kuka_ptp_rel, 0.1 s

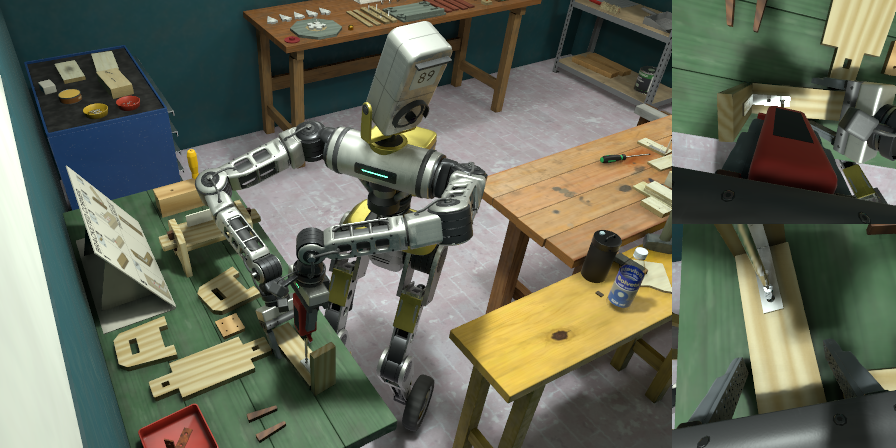R joints 75 38 -99 101 71 -42 6, 472 -44 838, 26 48 -84, 88 -47 0, 78. L joints 109 12 -109 76 111 -76 25, 505 15 1005, 6 -5 -100, -58 -81 1, 42. Torso joints 408. Base. Camera 1267 475 1988, -70 -35 -63, -46 89 1

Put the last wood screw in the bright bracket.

R: PTP_REL {A1 -0.05, A2 -0.12, A3 -0.02, A4 -0.24, A5 0.12, A6 0.04, A7 -0.16}
R: GRIP(77.1)
L: PTP_REL {A1 -0.14, A2 0.16, A3 0.06, A4 -0.08, A5 0.00, A6 0.12, A7 -0.20}
L: GRIP(31.8)
